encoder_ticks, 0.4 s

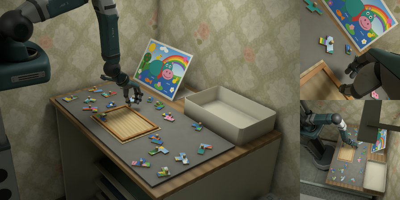R joints -7 65 112 -35 -10, 552 71 64, 4 -10 -99, 97 25 1, 27, tips 15 26 125, 22 68 125, 4 68 125. Torso joints 808. Camera -152 -1271 850, 46 77 -45, 86 -50 2
1967,2784,3322,1651,1939,27,15,26,125,22,68,125,4,68,125,808

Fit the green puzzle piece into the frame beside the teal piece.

1979,2848,3067,1839,1856,27,15,26,125,22,68,125,4,68,125,808
